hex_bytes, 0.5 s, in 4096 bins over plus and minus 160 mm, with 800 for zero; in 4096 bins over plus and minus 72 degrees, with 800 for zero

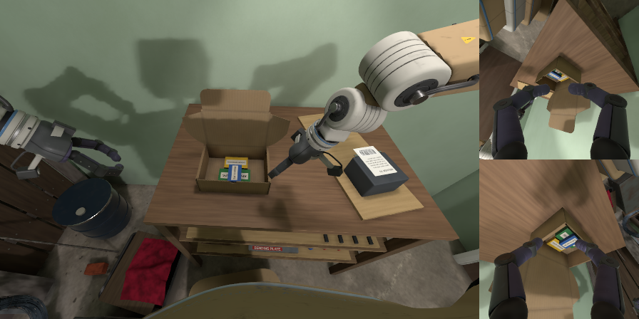R 113 396 299, -31 93 22, -71 -7 -70, 53, tips 0 -35 146, 0 34 147. L -270 330 257, 55 81 19, -58 21 78, 26, tips 0 22 130, 0 -21 130. Base. Head -9 50. Camera 541, 0 77 63, 100 0 0

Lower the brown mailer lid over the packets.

7F280C80580080080093980080080080080080080E80F7FA800800800CAB80080080080080080084EA436C2800800
